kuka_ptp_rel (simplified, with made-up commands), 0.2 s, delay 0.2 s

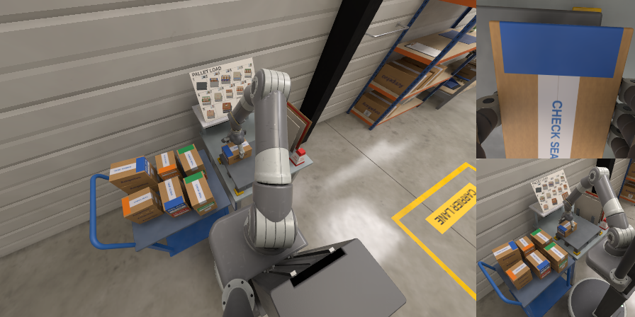R joints 27 54 16 95 -34 40 -9, 616 -141 141, 0 0 -100, 100 5 0, 111, tips 0 -67 177, 30 67 179, 0 67 179, -30 67 179. Torso joints 842. Base. Camera 6 126 1000, 51 -24 -82, -42 -91 0

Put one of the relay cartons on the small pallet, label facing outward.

PTP_REL {A1 0.06, A2 -0.04, A3 -0.02, A4 0.17, A5 0.01, A6 -0.14, A7 0.03}
GRIP(120.6)
SET_thumb({thumb_x 0.0, thumb_y -3.6, thumb_z -0.3})
SET_index({index_x 0.0, index_y 3.2, index_z 0.3})
SET_middle({middle_x 0.0, middle_y 3.2, middle_z 0.3})
SET_ring({ring_x 0.0, ring_y 3.1, ring_z 0.0})
